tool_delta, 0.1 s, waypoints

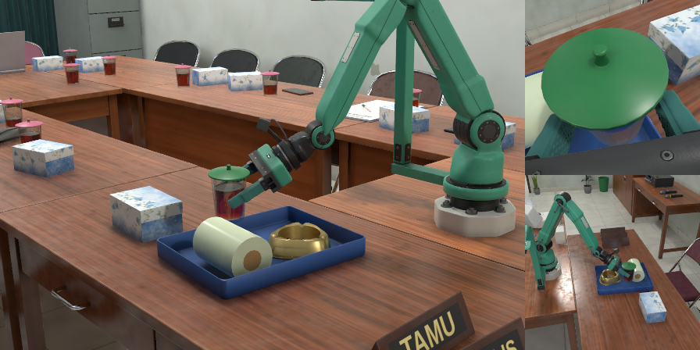R -78 446 1417, -85 50 -17, -28 -16 95, 69. Camera 1325, -1 28 96, 100 3 0

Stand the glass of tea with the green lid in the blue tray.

R478492479501500500490
